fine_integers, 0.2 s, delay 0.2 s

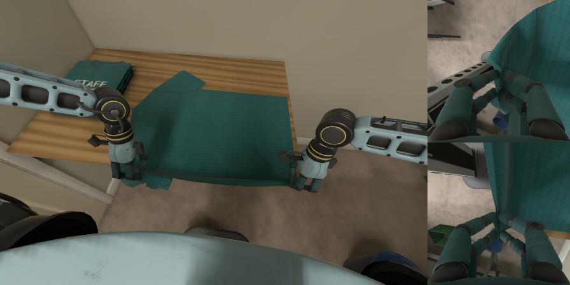R 324 -224 857, -24 0 -97, 97 1 -24, 0, tips 19 -9 129, 19 7 128, -19 8 128, -19 -9 129. L 270 269 892, -36 0 -93, 93 1 -36, 0, tips 19 9 129, 19 -7 129, -19 -8 129, -19 8 129. Base. Head 8 58. Camera 121 10 1366, 52 7 -85, 14 -99 0
32384,-22385,85686,-20782,-21037,2604,0,1876,-866,12877,1857,681,12812,-1857,795,12845,-1857,-893,12908,26983,26875,89206,-20088,-20316,3782,0,1857,871,12862,1857,-665,12861,-1857,-813,12920,-1857,761,12907,0,0,0,1399,10122

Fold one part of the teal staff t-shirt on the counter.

34632,-22394,87134,-20445,-20700,3178,0,1873,1146,11676,1857,-2188,10832,-1857,-2239,10761,-1857,2243,10773,31195,26915,92575,-20015,-20217,3968,0,1857,-1100,11692,1857,2328,10761,-1857,2387,10707,-1857,-2316,10722,9,1,2,1424,10122
